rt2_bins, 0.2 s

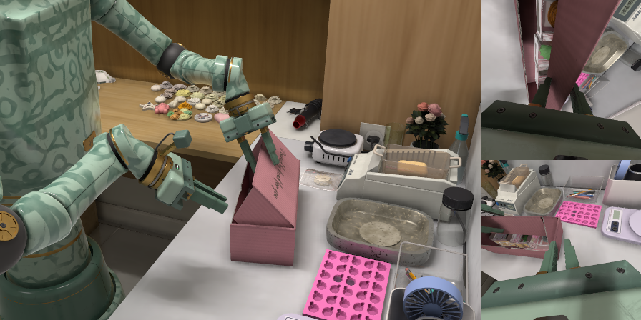R 435 -102 165, 79 21 -58, 28 -96 4, 14. L 501 88 151, 44 -34 -83, 89 1 46, 38. Camera 585 -892 684, -12 87 -47, 99 14 0

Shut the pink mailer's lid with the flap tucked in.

0 132 114 135 127 140 140 222 125 128 124 127 113 128 170
